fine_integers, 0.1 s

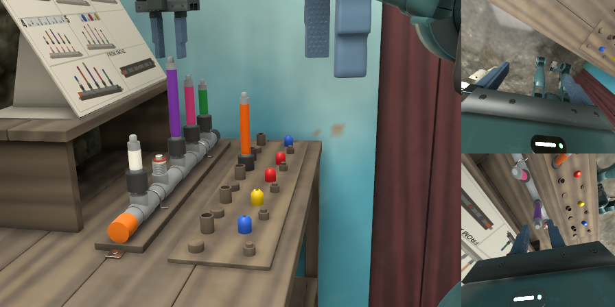R 549 -355 269, 0 0 -100, -90 44 0, 36. L 368 225 321, 0 0 -100, 0 -100 0, 110. Base. Camera 453 629 365, -1 -96 -29, -100 2 -4
54919,-35511,26891,16586,-26678,6,3575,36774,22453,32103,31413,16,25,11000,0,0,0

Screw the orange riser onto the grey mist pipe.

53278,-36202,28991,17620,-26006,6,3575,36767,22444,32111,31413,14,27,11000,-15,-19,-4
